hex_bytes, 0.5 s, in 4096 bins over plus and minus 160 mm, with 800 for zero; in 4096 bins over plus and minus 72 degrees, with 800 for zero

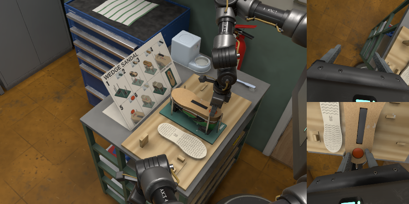R 254 933 796, -9 100 0, 34 3 94, 42. L -71 929 410, -36 92 16, 40 0 92, 98. Base. Camera 1096, 0 74 67, 100 0 0

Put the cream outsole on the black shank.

90272F5D77F47D98544168008008008008008001BD800800800
